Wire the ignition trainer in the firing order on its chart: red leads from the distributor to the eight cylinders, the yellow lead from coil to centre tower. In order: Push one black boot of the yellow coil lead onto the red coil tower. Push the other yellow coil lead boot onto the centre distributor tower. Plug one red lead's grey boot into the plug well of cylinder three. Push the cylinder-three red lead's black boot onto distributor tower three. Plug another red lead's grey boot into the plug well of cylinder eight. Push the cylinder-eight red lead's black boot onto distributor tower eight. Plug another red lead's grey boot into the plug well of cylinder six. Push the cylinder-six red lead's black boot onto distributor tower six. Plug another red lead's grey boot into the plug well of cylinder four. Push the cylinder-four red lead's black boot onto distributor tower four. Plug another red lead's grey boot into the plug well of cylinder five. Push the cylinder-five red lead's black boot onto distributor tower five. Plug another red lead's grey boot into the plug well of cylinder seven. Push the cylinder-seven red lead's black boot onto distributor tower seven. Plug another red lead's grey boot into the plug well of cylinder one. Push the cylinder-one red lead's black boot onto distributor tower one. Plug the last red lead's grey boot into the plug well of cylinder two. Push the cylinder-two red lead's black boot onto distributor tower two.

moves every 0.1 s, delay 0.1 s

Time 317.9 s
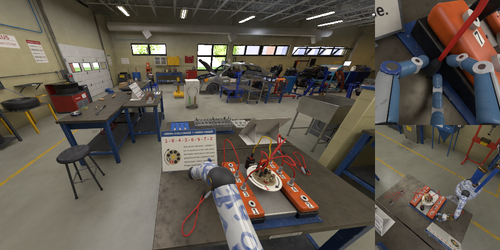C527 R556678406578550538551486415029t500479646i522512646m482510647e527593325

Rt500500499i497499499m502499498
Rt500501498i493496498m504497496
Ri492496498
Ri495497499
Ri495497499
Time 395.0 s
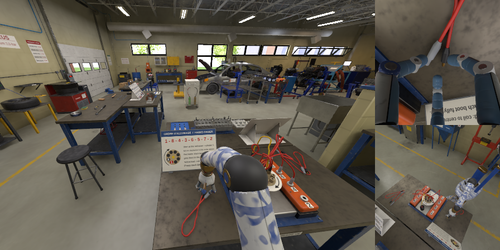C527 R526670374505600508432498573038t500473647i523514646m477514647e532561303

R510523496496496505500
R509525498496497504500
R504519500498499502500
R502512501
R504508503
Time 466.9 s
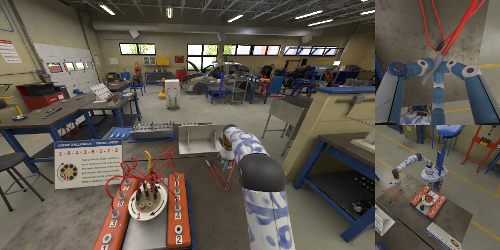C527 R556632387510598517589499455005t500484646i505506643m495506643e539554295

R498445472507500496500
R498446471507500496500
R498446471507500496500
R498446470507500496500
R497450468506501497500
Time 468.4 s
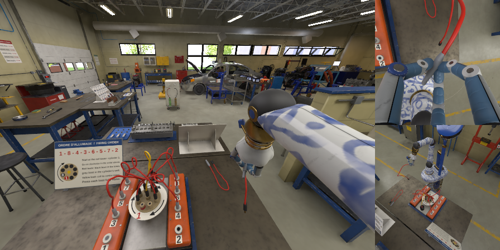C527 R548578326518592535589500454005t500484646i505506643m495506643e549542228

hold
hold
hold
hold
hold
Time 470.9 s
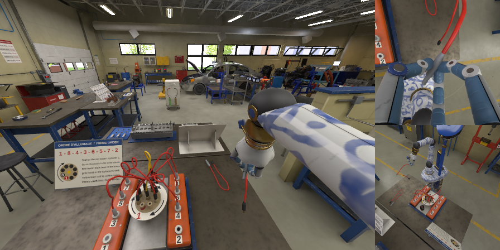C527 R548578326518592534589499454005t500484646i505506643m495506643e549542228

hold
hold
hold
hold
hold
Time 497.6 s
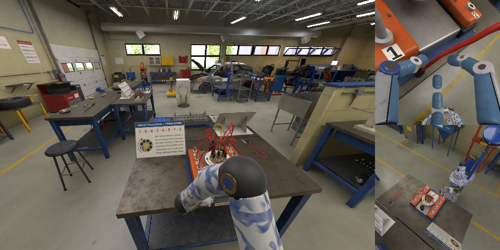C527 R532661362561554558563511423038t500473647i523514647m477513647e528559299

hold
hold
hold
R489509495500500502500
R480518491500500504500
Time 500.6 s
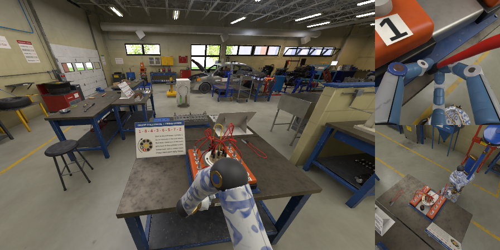C527 R531678366558559557562513423005t500485645i506506642m495506641e526569310

Ri493490495
Rm505489496
R500501500i492489493m505488495
hold
Rt500518490i493489494m504488495
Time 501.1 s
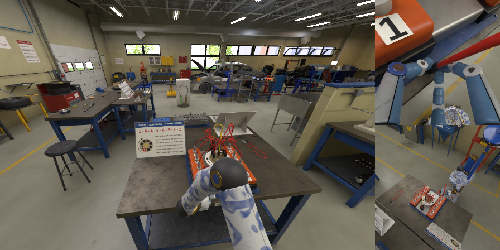C527 R531679366558559557562513423006t500484646i507506643m494506642e526570310

hold
Rt500519489i494489494m503488495
hold
hold
R501494499494492497500t500520488i494488494m502487496
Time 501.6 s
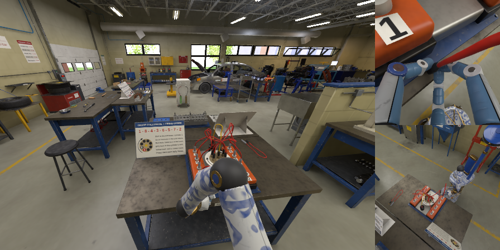C527 R531679366558559557562513423006t500484646i507505643m494506642e526570310

R502487498489485493500
R505483498489481494500t500522486i494487493m503486495
R508483498490480497500t500525484i491486491m506485493
R512482499490479500500t500527482i489484489m508483491
R515481498491478503500i488483488m509482490
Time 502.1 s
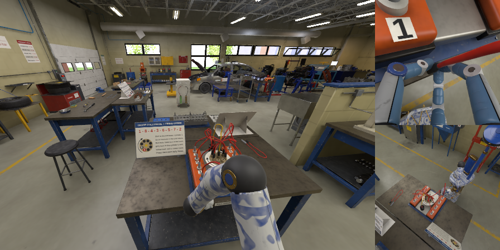C527 R534671365543566562584496446006t500485645i507505642m494506642e534558300

R516480498492477504500t500524484
R517480498492477504500i489484489m508482490
R517480499491478504500
R518479501491478504500t500525484m507483491
R520474505493479504500i490484490
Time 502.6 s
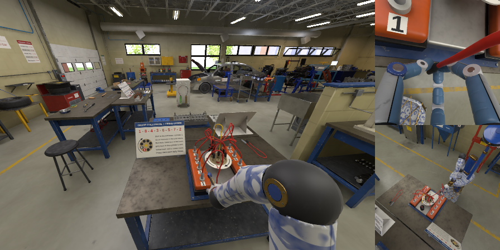C527 R541662364516576563598495481005t500484645i507504642m494505642e544548284

R523468510494480502500
R524462516496480501500i491484490m506482492
R524458520497481501500
R528459519497482500500
R527460520497482500500t500526483i492484491m504482493
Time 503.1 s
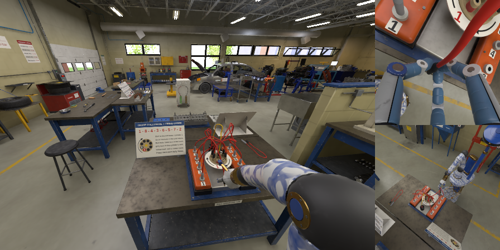C527 R553642372491582557598497521005t500484645i507504642m494505642e545543272

R524464524498482500500
R519471529499482501500
R511482538501482502500
R504490545504483503500
R499497549506484503500t500526482i493483491m504483493
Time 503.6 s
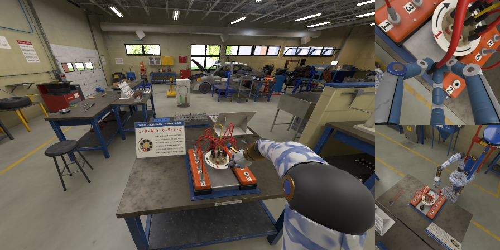C527 R561630386474583550588498548005t500484645i507504643m494505642e551547282

R495501547508486505500e523527537
R490506541511489507500
R486511534514493510500
R483514527514497510500
R484515522512499509500
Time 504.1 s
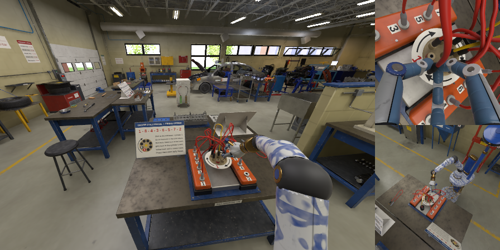C527 R556632407455570555576497565005t500484645i507504643m494504642e561559299

R486515517508500506500
R489514513504500503500
R493509507
Rt500528481m502483493
hold
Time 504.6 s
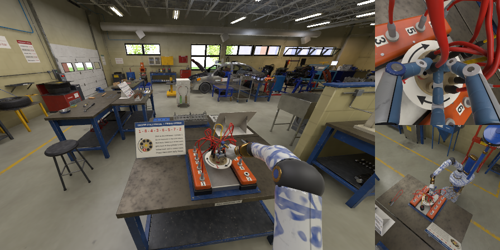C527 R551637414450561561575496565007t500482645i508504643m494505642e566566304

Rt500526484i494485493m501484495
Rt500521489i498489496m498488498
hold
Ri497488495
Rt500525486
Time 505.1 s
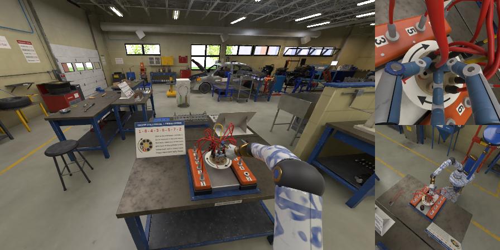C527 R551637414450561561576496565010t500480646i508504644m493506643e566566304

hold
hold
hold
Rt500524487m499486497
hold
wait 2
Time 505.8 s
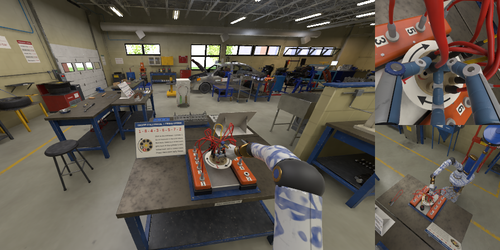C527 R551637414450561561576496565010t500480646i508504644m493506643e566566304

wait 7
Rt500525486i497488495
hold
hold
hold
hold
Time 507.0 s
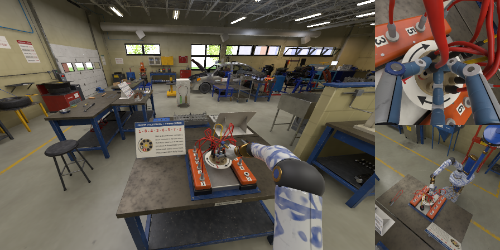C527 R551637414450561561576496565010t500480646i508504644m492506643e566566304

hold
hold
hold
hold
hold
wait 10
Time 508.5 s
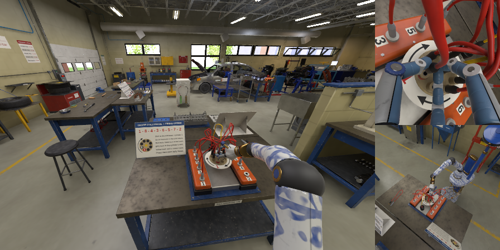C527 R551637414450561561576496565010t500481646i508504644m492506643e566566304

hold
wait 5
Rm500486496
hold
hold
hold
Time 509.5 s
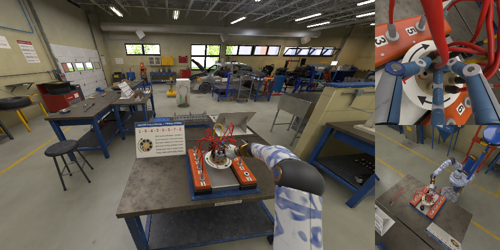C527 R551637414450561561576496565010t500481646i508504644m492506643e566566304

hold
hold
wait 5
Rt500526485
hold
hold
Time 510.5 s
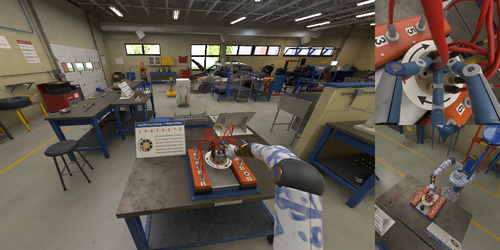C527 R551637414450561561576496565010t500481646i508504644m492506643e566566304

hold
hold
R501502500495500498500t500524486m501486496
R502504501491500496500
R501503501493500496500t500526485i496488494m502485495
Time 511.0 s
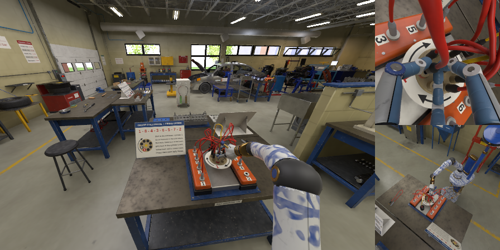C527 R551639414452566557576499565010t500481646i508504644m492506643e563566306

Rt500525486i497488495m501486496
hold
Rt500524486
hold
hold
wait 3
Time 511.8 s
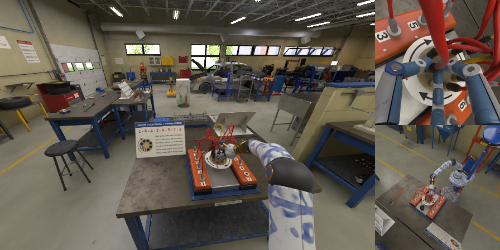C527 R551639414453568556576499565010t500481646i508504644m492506643e562567306

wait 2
R500502500499500499500
R500504500498500497500
R499505500
R500504500499500499500
R500505500
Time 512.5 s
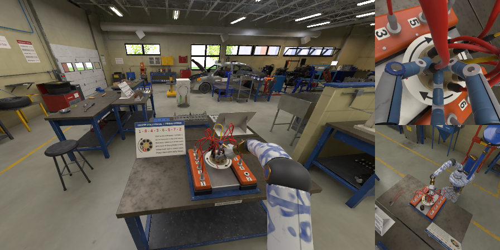C527 R551641414455571555576498565010t500481646i508504644m492506643e561567307

R500505500
R500504500
Rt500526484i495487493m504484494
Rt500528482i492486491m506482492
Rt500529482i489484489m508480490
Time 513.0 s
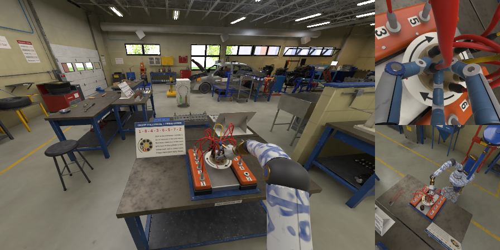C527 R551642415455571554576498565010t500481646i508504643m492506643e562567307

Ri490484490
R501506500
R502510501m507480491
R503512502
R504513502t500530481i491484490m506480491
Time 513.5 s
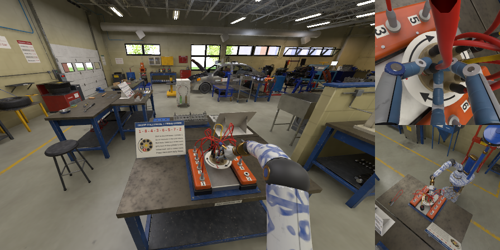C527 R552643415455571554576498566009t500481646i508504643m493506643e562568308

hold
Ri492484491m505480492
Rt500526486i478489482m520487483
hold
hold
R502504502i480487483m518486485
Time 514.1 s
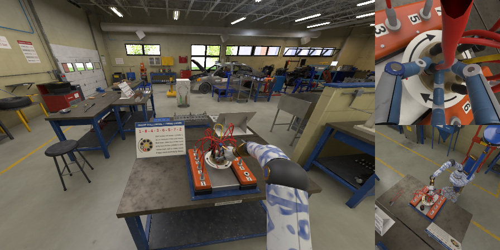C527 R552645415454570554575498566008t500481646i507505642m494506641e563569309

R502503502
R502506503
R503509503
Ri481487484m517485486
R503509503i480488484m518486485
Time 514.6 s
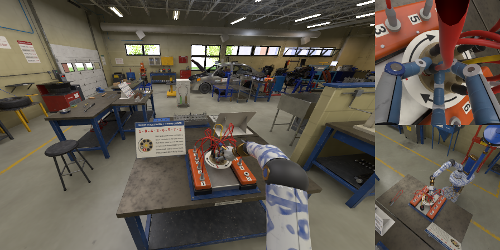C527 R551645415454570554575498566007t500481646i507504642m495506641e563569310

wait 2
R503508502t500513494i489494493m509492494
R502507502t500499500i500499500m500499500
R502505502i501500500m499500500
R501504502t500499500i501501500m498501500
R500499500t500500499i501501499m498501500
R500497499i501501500
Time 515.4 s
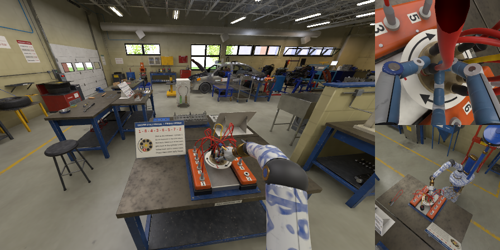C527 R551646415455571554575498566012t500478646i509505643m494507641e562569309

R499497499
R500496499
R502494496
R506492492500499501500
R511490486
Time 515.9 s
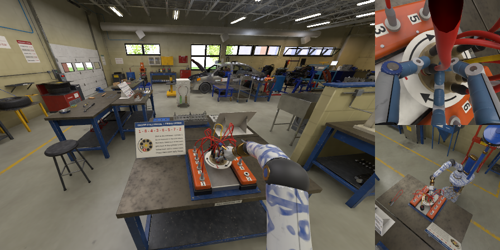C527 R552644414455571554575498566014t500478646i510506643m493508642e563567307

R516489482
R518487478i500500499m499500500
R520487476501500501500t500501501i505503502m493502503
R520486473505500505500t500500501i507504503m491503504
R520486470510500508500i508504503m491503504
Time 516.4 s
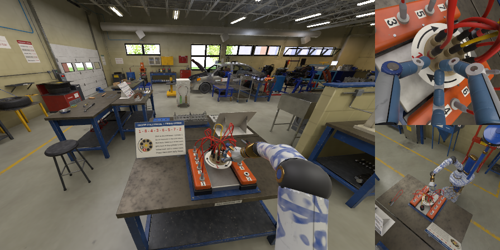C527 R561637403453569555575498566017t500478646i512507643m490509643e567560297

R520486468512500510500i505503502m493502502
R518486470512500511500i503502501m496501501
R511491481508499508500i502501501m497500501
R505497493
hold
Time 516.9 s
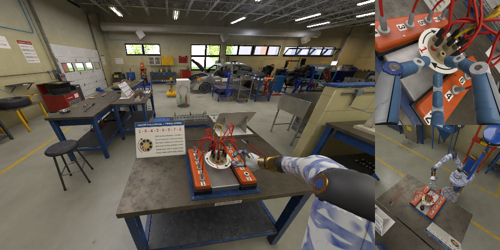C527 R568631391445551566576498565028t500478646i519511646m481511646e574556287

R500500501500500500500
hold
hold
R513500486501496491500t500502500i498499500m502499500
R527499471502493481500t500502499i497498499m504498499
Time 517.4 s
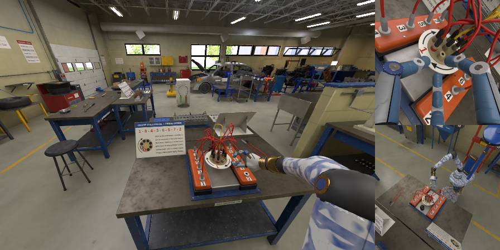C527 R569631390444551566575497566028t500478646i519511646m481511646e574556286

R534500464503491477500t500510496i487493494m514492494
R534504466502489477500t500501500i499500500m501500500
R533508469501487477500t500508497i490495495m510495495
R530509473500487479500t500497502i504502503m496503503
R518506483499491487500t500502500i497498499m504498499
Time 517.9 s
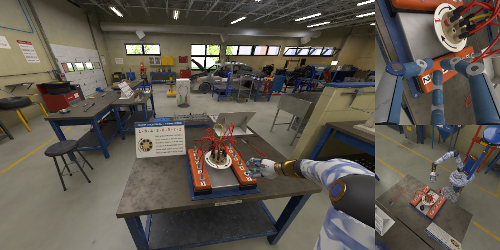C527 R586633373457568559554467577010t500485644i510506643m490506643e572551278

R507503494t500508496i490494494m511493494
Rt500498502i504502502m496502502
R500500500
B500499500
B503497500
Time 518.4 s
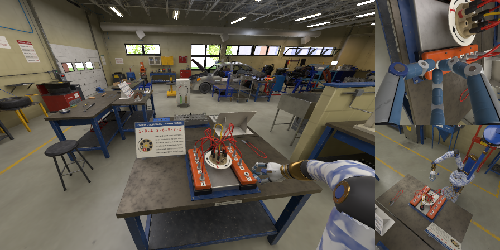C527 R589635370459572556547464580015t500483646i513507645m487507646e572551278

Rt500499500 B508493500
B513489500
B518484500
B524480499
B529475499
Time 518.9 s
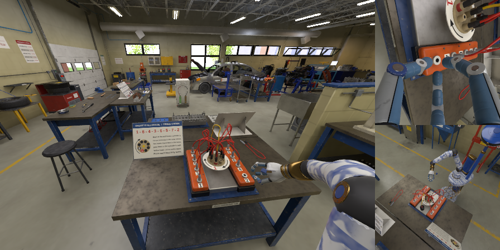C527 R589634370459572556547464580020t500482647i515509646m485509647e574551279

R501501501500500500500 B533472499
B537468500
B541465499
B543463499
B545461499
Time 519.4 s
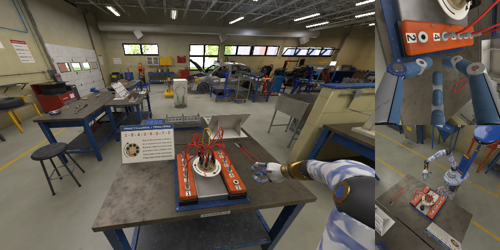C527 R589635370459572557547464580020t500482647i515509646m485509647e575551280

B547460499
B548459499
B548459499
B548459499
B547459499
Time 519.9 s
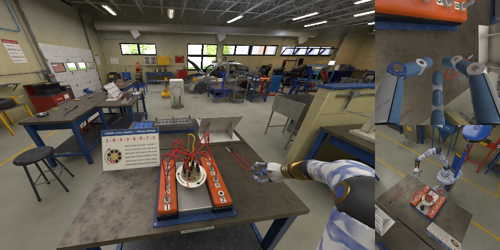C527 R589635370459572557547464580020t500482647i515509646m485509647e575551280

B545461499
B542464500
B540466500
B535470499
B532472499
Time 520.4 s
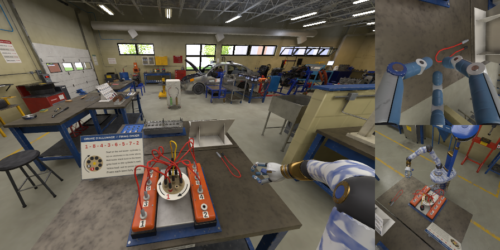C527 R589635370459572556547464580020t500482647i515509646m485509647e574551279

B527476499
B522481500
B517486500
B512491500
B506495500
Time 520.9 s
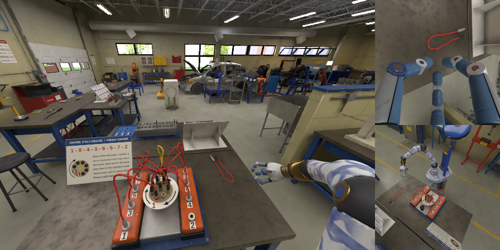C527 R589635370459572556547464580020t500482647i515509646m485509647e573551278

hold
hold
hold
hold
hold
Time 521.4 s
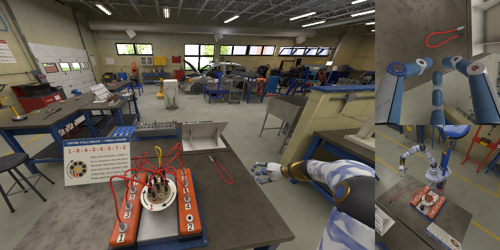C527 R589635370459572556547464580020t500482647i515509646m485509647e572551278

R508506495500490491500
R515513490500480482500
R515517492499475478500
R510517497499473479500
R504517504499472481500
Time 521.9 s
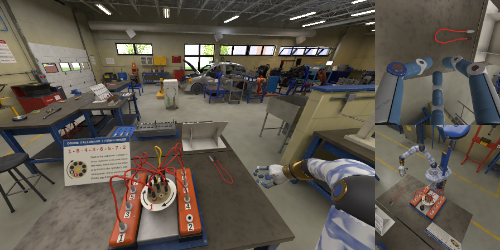C527 R595640367463581545513456589020t500482647i516509646m485509647e574554282

R500517509499472482500
R496517514499471483500
R492516517499471485500
R488517520499470486500
R485517523500470486500
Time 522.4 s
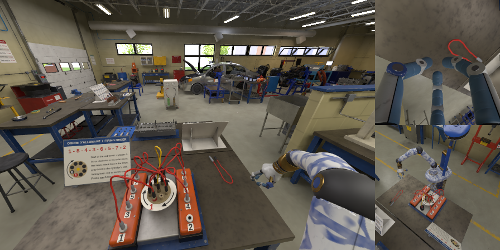C527 R593650373470592526454462580020t500482647i516509646m485509647e575561293

R483517527501470486500
R480516530501469487500
R476517533501469488500
R473517536502469488500
R471517538502470488500
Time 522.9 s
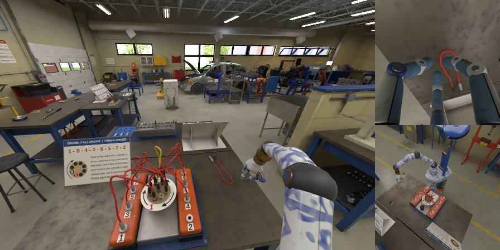C527 R585658386480597514414476545020t500482647i516509646m485509647e572570305

R469518539503470487500
R467521540503470487500
R469521538503473487500
R479514525502484491500
hold
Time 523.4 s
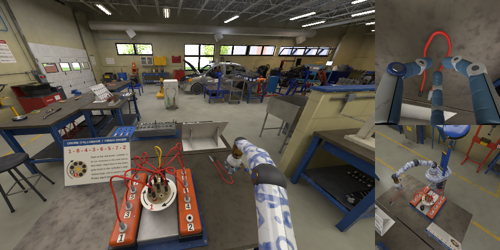C527 R568669407497599510401499490020t500482647i515509646m485509647e560590322

R500499500502499500500
hold
hold
hold
hold
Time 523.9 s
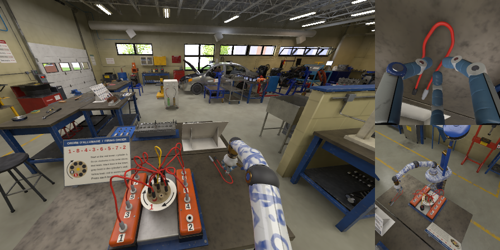C527 R568669408498599512401500488020t500482647i516509646m485509647e560589322

R500499501
hold
hold
hold
R501513500
R502526500
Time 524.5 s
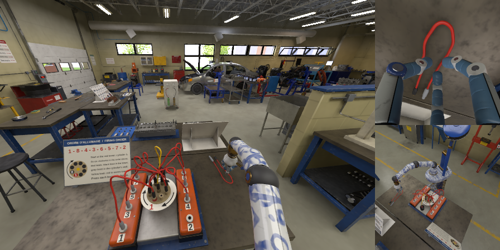C527 R568669409498599512401500488020t500482647i515509646m485509647e560589322

R503531500
R502526499
R501520496
R501513493
R503506486
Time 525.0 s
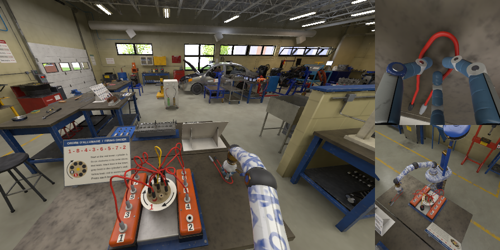C527 R569683407498599512401500488020t500482647i515509646m485509647e561593324

R504501479
R504500473
R502500470
R502499466i503501502
R501499462
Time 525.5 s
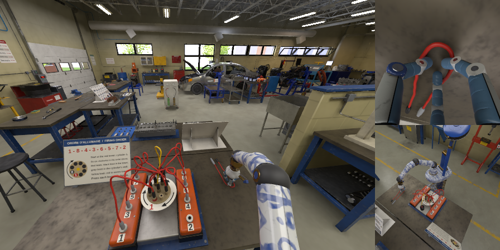C527 R570684393498599513401500488019t500482647i514508646m485509647e564580316

R501500460i504501502
R501500460
R501500460i504502501
R500500461e497479482
R500500461i504502501
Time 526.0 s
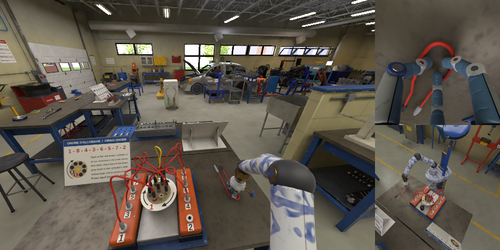C527 R570684374498599513401500488019t500482647i515509646m485509647e565569307

R500500462
R501498468499501500500i504501502
R500495476
R499489492499500500500i501500501
R498482506i498499499
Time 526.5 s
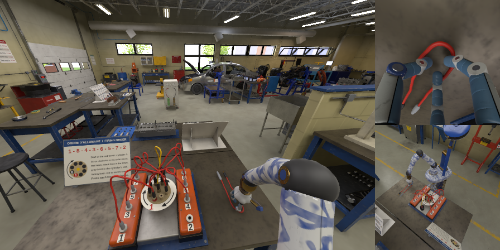C527 R570681359499599513401500488022t500482647i518510648m485509647e564559297

R496474513
R495471514
R497480509
Ri499500500
hold
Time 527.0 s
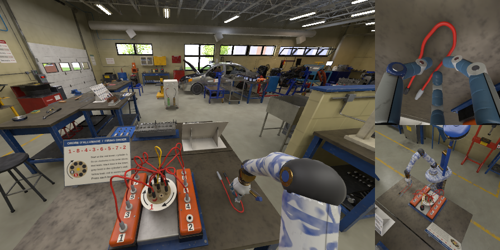C527 R569671363499599512401500488020t500482647i516509647m485509647e561557295

R500500500
R499498503t500497500i502501500m497502500
R493493521501499500500t500492500i507504500m492504500
R487487540501497500500t500492500i507504500m492504500
R483485551500497501500t500494500
